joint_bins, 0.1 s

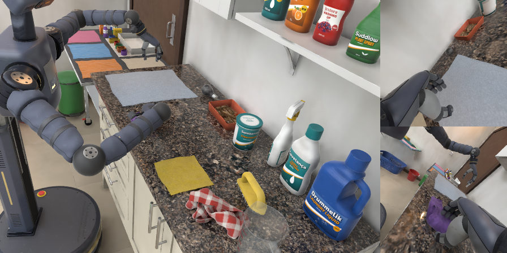R joints 63 41 -65 94 116 -66 -60, 487 -57 763, -5 30 -95, -17 94 31, 45, tips 15 17 124, 21 76 126, 4 77 125, -13 77 122, -28 79 110. L joints 93 81 -80 110 79 -68 26, 517 397 867, 0 0 -100, -100 8 0, 45, tips 15 -17 124, 21 -76 125, 4 -77 125, -13 -77 122, -28 -78 109. Torso joints 674. Base. Camera 434 -1147 1509, 18 81 -56, 98 -13 12

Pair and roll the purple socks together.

128 127 127 127 126 128 129 119 128 128 128 128 128 128 128 128 128 128 128 128 128 128 128 128 128 128 128 128 128 128 118 128 128 128 128 128 128 128 128 128 128 128 128 128 128 128 128 128 128 128
